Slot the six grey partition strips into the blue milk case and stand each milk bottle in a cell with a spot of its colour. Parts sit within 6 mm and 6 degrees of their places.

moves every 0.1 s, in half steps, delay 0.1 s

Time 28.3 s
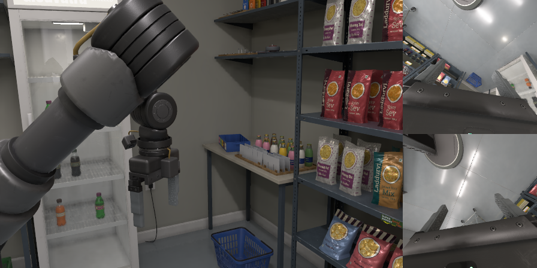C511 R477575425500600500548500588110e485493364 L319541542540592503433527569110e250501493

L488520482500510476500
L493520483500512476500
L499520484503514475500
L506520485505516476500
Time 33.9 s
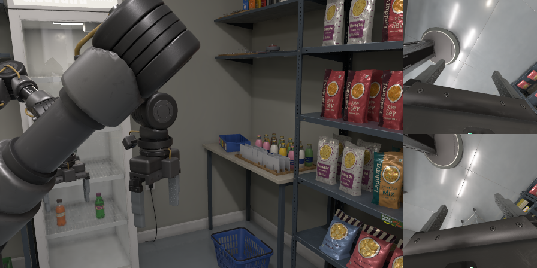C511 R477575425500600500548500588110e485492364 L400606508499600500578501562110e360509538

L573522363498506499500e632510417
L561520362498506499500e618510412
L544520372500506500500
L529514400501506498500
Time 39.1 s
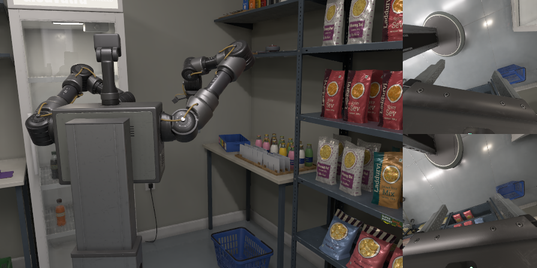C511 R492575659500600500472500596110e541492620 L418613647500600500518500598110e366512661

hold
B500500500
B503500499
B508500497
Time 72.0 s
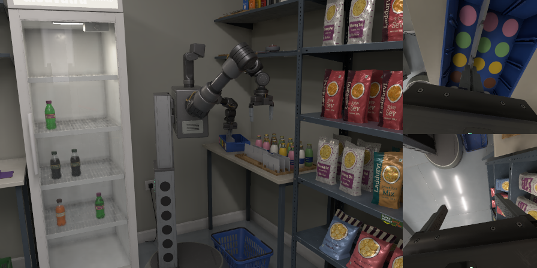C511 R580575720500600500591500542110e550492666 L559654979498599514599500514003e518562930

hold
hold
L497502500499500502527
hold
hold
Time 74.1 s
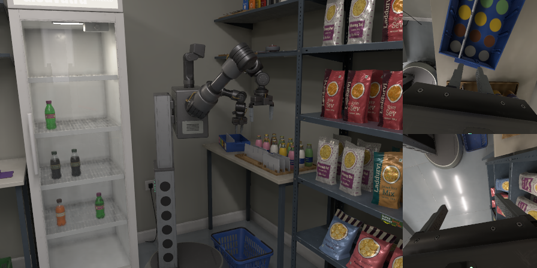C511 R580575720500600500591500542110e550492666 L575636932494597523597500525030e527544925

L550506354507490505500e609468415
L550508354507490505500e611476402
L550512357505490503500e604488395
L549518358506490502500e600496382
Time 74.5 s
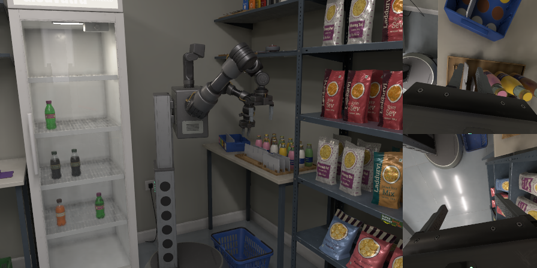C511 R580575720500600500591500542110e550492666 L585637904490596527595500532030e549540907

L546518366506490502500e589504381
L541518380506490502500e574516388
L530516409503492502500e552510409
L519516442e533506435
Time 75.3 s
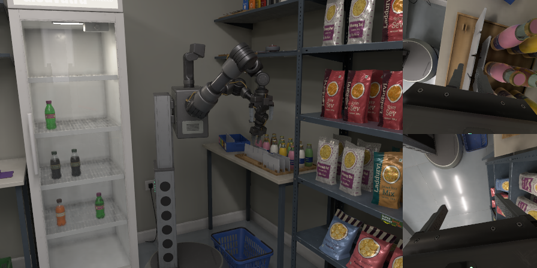C511 R580575720500600500591500542110e550492666 L596642874486594531592500540030e565541881

hold
L501510498
L503524500
L502548501
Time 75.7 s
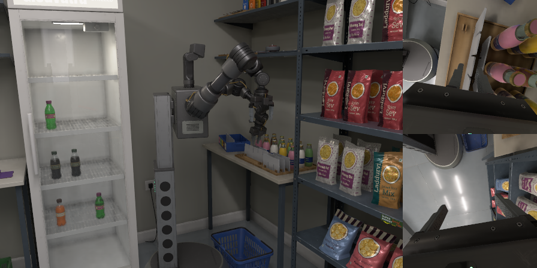C511 R580575720500600500591500542110e550492666 L596643874486594531592500540030e566543880

L503560502
L502556501
L502538501
L500520500
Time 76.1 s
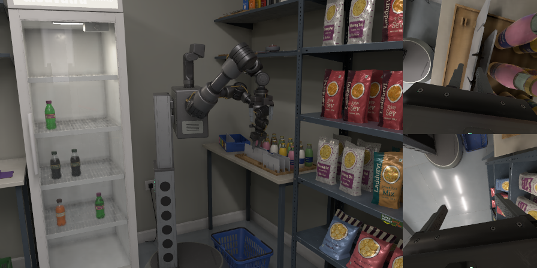C511 R580575720500600500591500542110e550492666 L596654874486594531592501540030e567550879

hold
hold
hold
hold
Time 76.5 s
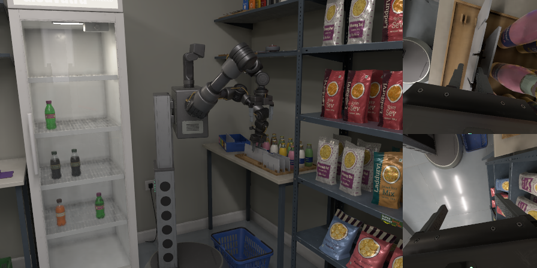C511 R580575720500600500591500542110e550492666 L596655874486594531592500540030e567551879

L500500500500500500470
hold
hold
hold
hold
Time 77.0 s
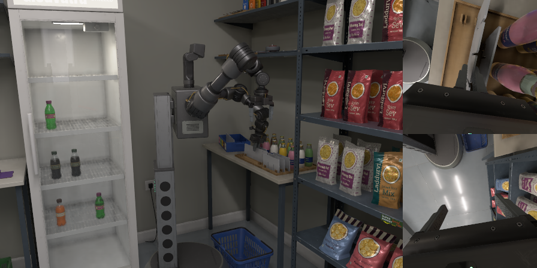C511 R580575720500600500591500542110e550492666 L596655874486594531592500540004e567551879

hold
L500496500
L500492500
L500480500
L500466500
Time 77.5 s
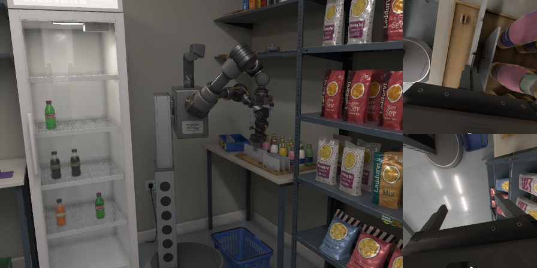C511 R580575720500600500591500542110e550492666 L596654874486594531592501540003e567550879

L497448508e491456513
L495430521e484442523
L488420548500502500500e472432539
L483416579500506500500e456432562
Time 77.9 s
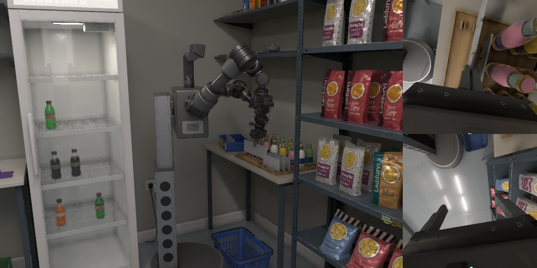C511 R580575720500600500591500542110e550492666 L596643876486594531592500539003e564540883

L477422606500508500500
L475434622500508500500
L471452631500508500500
L472468637502510501500
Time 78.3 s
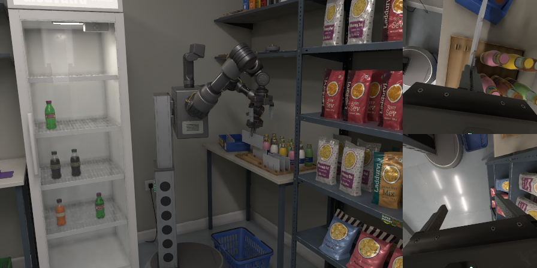C511 R580575720500600500591500542110e550493666 L592629897488594531594500535003e552530899

L471476638503510500500e435482567
L471480641503510500500
L471480638501510498500e434506566
L471482641500510500500e437518561
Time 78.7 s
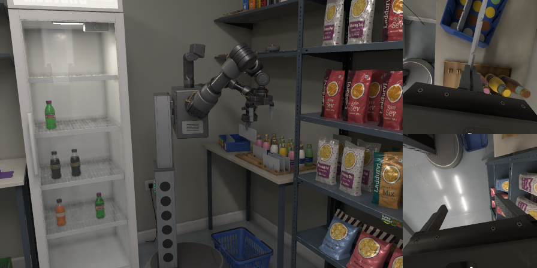C511 R580575720500600500591500542110e550492666 L586625924490594533596500528003e539529912

L471486641500510500500e442526554
L471492641500510500500e450534546
L471500641503510500500e458538539
L472506640503510500500e472546529
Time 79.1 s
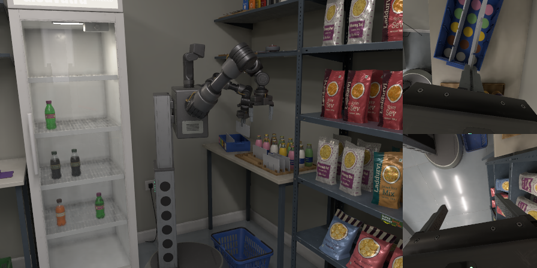C511 R580575720500600500591500542110e550492666 L580622952493594532598500521003e529535922

L474522626503510500500e486552520
L477546609501508498500e498568513
L486558576501506498500e507564505
L493554541
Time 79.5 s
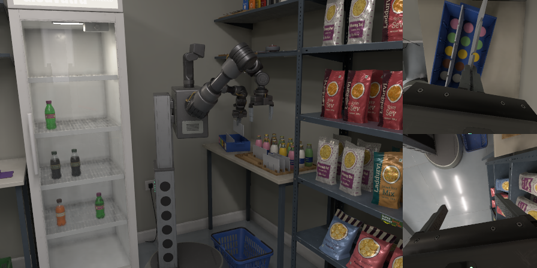C511 R580575720500600500591500542110e550492666 L575628976495594533599500516003e528547925

L501534513
L503514500502502501500
hold
hold
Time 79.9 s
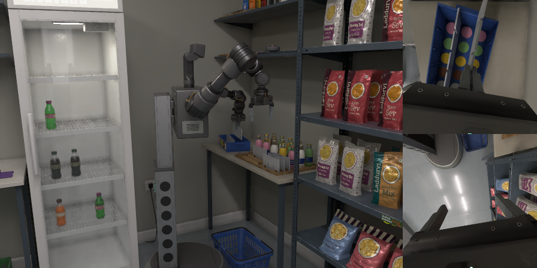C511 R580575720500600500591500542110e550492666 L574634979495594534599500514003e529550924

hold
L500508500
L500518500
L500526500e504526498
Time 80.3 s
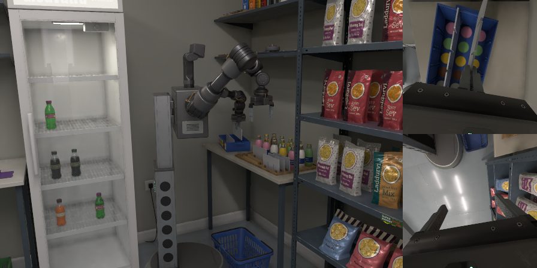C511 R580575720500600500591500542110e550493666 L574635979495594534599500514003e529551924

L500530500
L498544499
L498556499
L498562499
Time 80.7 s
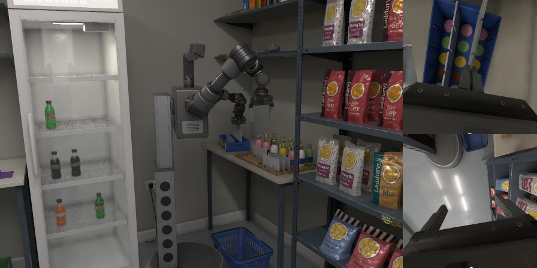C511 R580575720500600500591500542110e550492666 L575643979495594534599500514003e531558924

L500560500
L501548498
L501532498
hold
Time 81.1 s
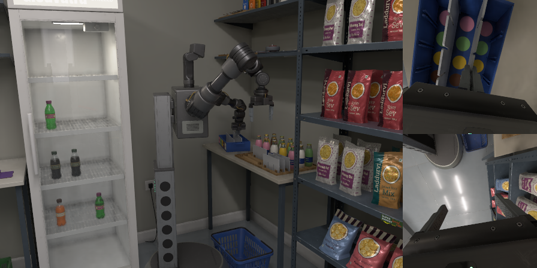C511 R580575720500600500591500542110e550492666 L575654979495594534599500514003e533565921

L498502499
hold
hold
L500500500500498500500
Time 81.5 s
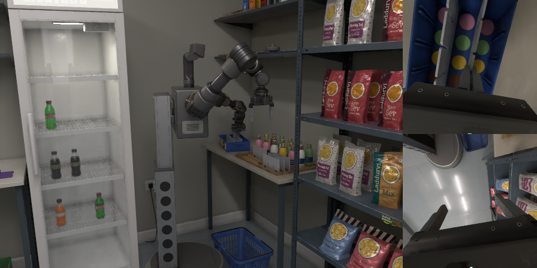C511 R580575720500600500591500542110e550492666 L575655979495594534599500514003e533565921

hold
hold
hold
L498500499500500500521
hold
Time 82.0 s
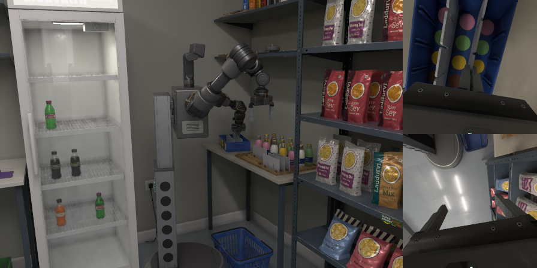C511 R580575720500600500591500542110e550492666 L575655979495594534599500514003e533565921

hold
hold
hold
L500500500
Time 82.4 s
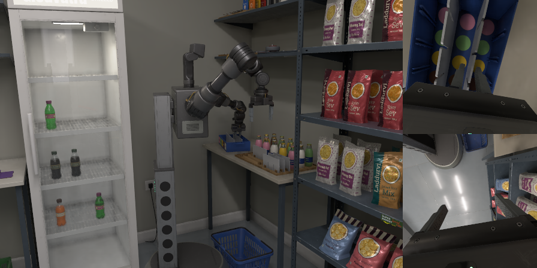C511 R580575720500600500591500542110e550492666 L574655979495594534599500514024e533565921

L500492500
L500476500
L504452491498498499500
L508424471496498499500
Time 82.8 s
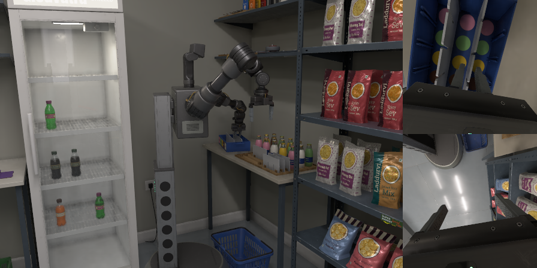C511 R580575720500600500591500542110e550492666 L574652979495594534599500514024e532562922

L517418438493496500500
L528428402491492499500
L536452373488490499500
L541468360487490498500e511466491
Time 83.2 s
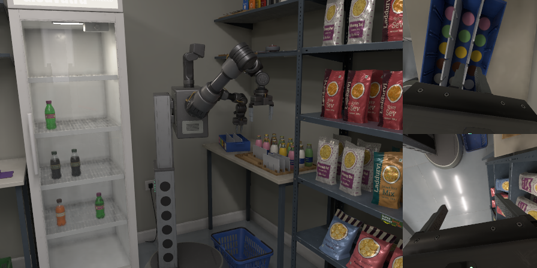C511 R580575720500600500591500542110e550492666 L579638966495595529598499518024e529551925

L544478355485490497500e525464481
L542482354485488497500e537458472
L541482352484488498500e540462467
L541482352484488498500e544464462
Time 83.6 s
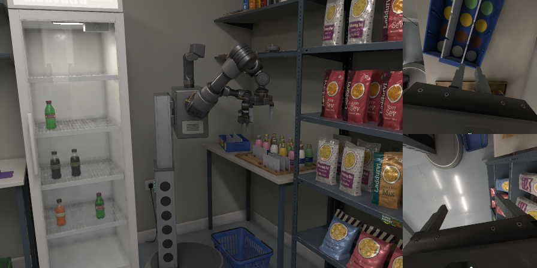C511 R580575720500600500591500542110e550492666 L587633938496598520597499525024e534544920

L542484354485488497500e542470461
L541490355485488497500e544476458
L542500354483490496500e543492460
L544510355483490496500e548506456
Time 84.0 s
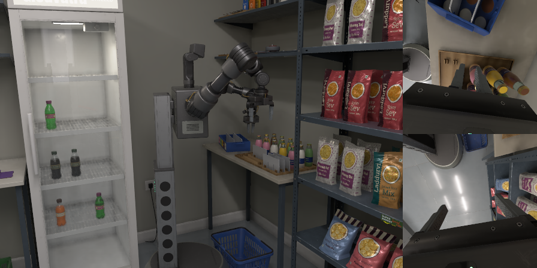C511 R580575720500600500591500542110e550492666 L595630910497599511595500533024e543539912

L540526364486490495500e550520454
L536540376488490496500
L528544405491492496500
L518538439
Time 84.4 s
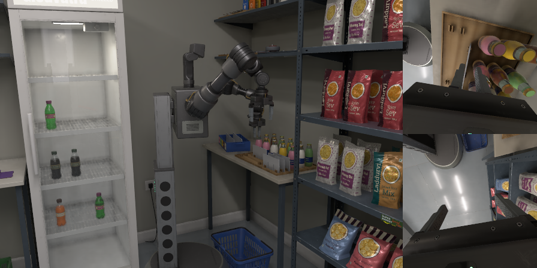C511 R580575720500600500591500542110e550492666 L602636884499600502592500539024e552544904

L509526470497498498500
hold
hold
hold
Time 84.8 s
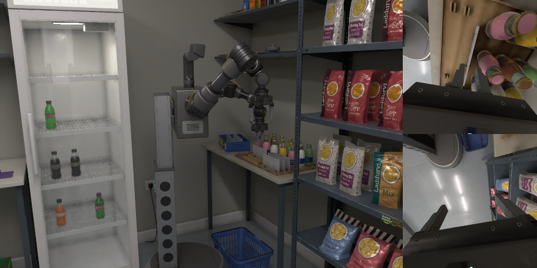C511 R580575720500600500591500542110e550492666 L604640878500600500592500540024e554547902

hold
L500512500
L500526500
L499548502
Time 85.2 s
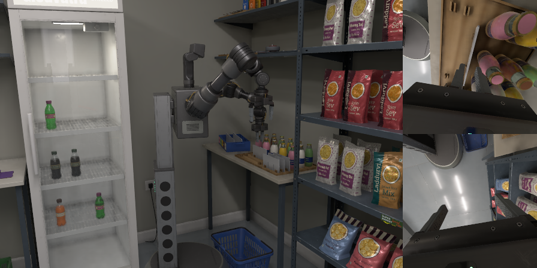C511 R580575720500600500591500542110e550492666 L604641878500600500592500540024e554548902

L502560501
L500556500
L500540500
L500520500
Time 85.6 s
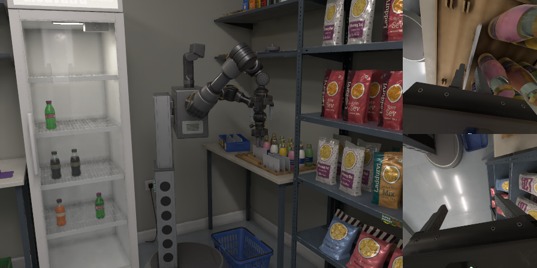C511 R580575720500600500591500542110e550492666 L604652878500600500592500540024e555555901

hold
hold
hold
hold
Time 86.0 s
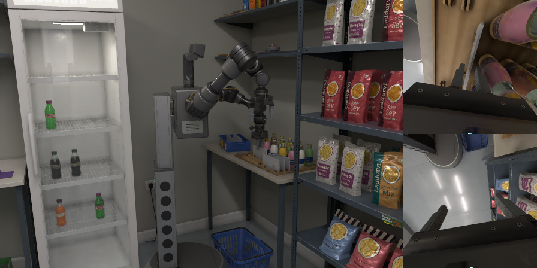C511 R580575720500600500591500542110e550492666 L604654878500600500592500540024e555556901

L500500500500500500476
hold
hold
hold
hold
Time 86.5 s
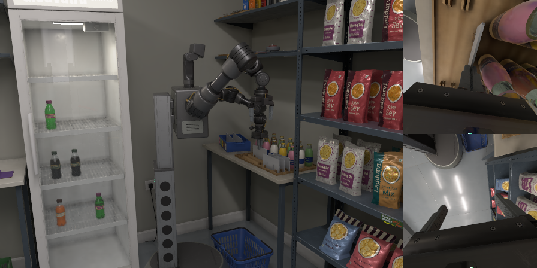C511 R580575720500600500591500542110e550492666 L605654878500600500592500540003e555556901

hold
L498496499
L498492499
L498480499
L497466500
L491446506499496502500
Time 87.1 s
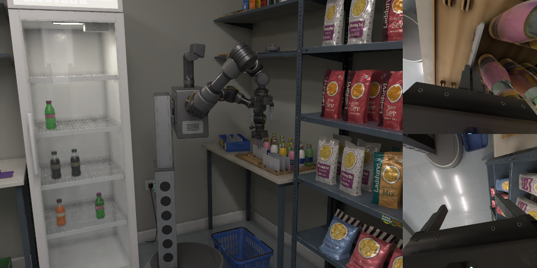C511 R580575720500600500591500542110e550492666 L605651878500600500592499540003e555554901

L481430516499490502500e477452525
L462424537500478500500e459450544
L440430560500466500500e433456567
L425438582500456500500e418458574
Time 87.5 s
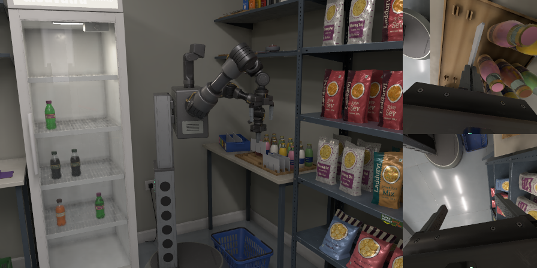C511 R580575720500600500591500542110e550492666 L600638883500600500587500549003e547545910

L417446596499448502500e405458575
L425448599499446502500e407466566
L430450602499446502500e408472557
L438452608500446500500e417472544
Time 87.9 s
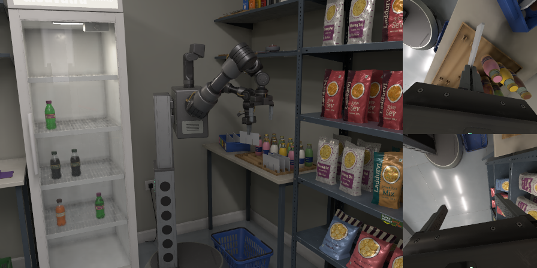C511 R580575720500600500591500542110e550492666 L585628901500600500566500576003e529538923

L446458614502444501500e422480538
L454464617502444501500e435494530
L462466623502444501500e449500523
L470478626500444500500e467504516
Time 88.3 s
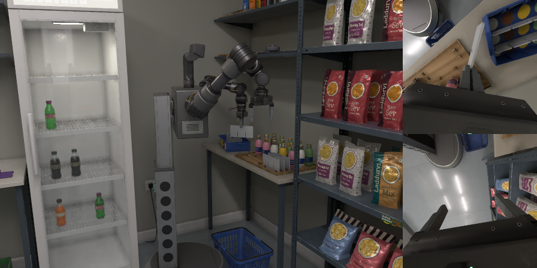C511 R580575720500600500591500542110e550493666 L574619924500600500533500595003e515536930

L479494627500446500500e487510508
L485520622502448501500e507516500
L494544606502456501500
L499556578503468500500
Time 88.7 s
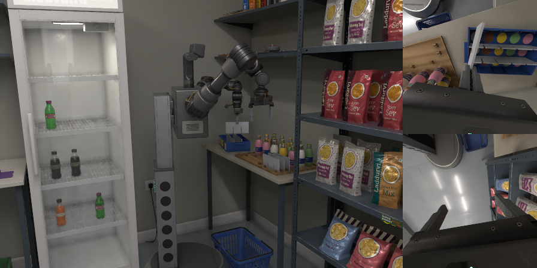C511 R580575720500600500591500542110e550493666 L570620948500600499497501600003e515539930

L502552546503484500500
L503536517503494500500
hold
hold
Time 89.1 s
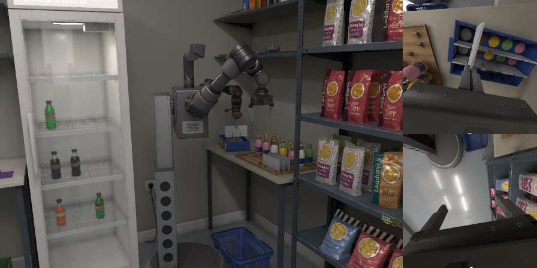C511 R580575720500600500591500542110e550492666 L570629956500600500485500599003e517543930

hold
hold
L500510500
L500520500
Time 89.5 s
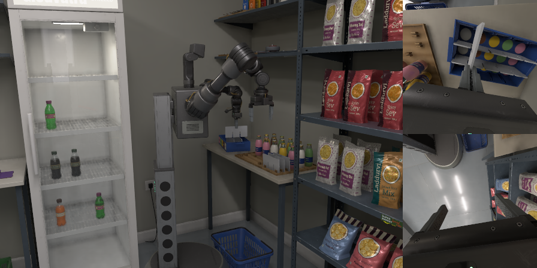C511 R580575720500600500591500542110e550492666 L570629956500600500486500599003e517543930

L500526500
L501528498
L501530498
L500534500
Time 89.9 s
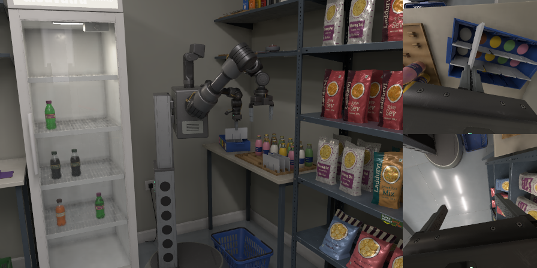C511 R580575720500600500591500542110e550492666 L570634956500600500486500599003e518546930

L500546500
L500560500
L500566500
L500564500
